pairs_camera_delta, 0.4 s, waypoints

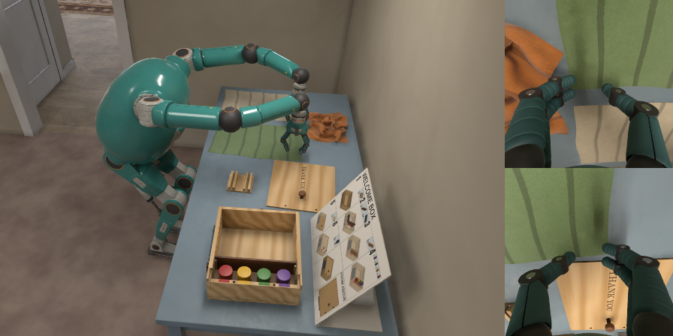R 180 -81 1756, -4 77 63, 99 12 -9, 39, tips 0 -29 145, 12 27 146, -12 27 147. L 203 -222 1931, -4 77 63, -99 -12 8, 38, tips 0 28 146, 12 -27 147, -12 -27 147. Base. Camera 1090, 4 -77 -63

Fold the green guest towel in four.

R: position x=+2 y=+22 z=+19 rotation rx=+0.0 ry=+0.1 rz=-0.1 grip=+1 thumb thumb_x=+0 thumb_y=+0 thumb_z=+0 index index_x=+0 index_y=+0 index_z=+0 middle middle_x=+0 middle_y=+0 middle_z=+0 | L: position x=+2 y=+23 z=+18 rotation rx=+0.0 ry=+0.1 rz=-0.1 grip=+1 thumb thumb_x=+0 thumb_y=+0 thumb_z=+0 index index_x=+0 index_y=+0 index_z=+0 middle middle_x=+0 middle_y=+0 middle_z=+0 | base forward=+0 left=+0 turn_left=+0.0
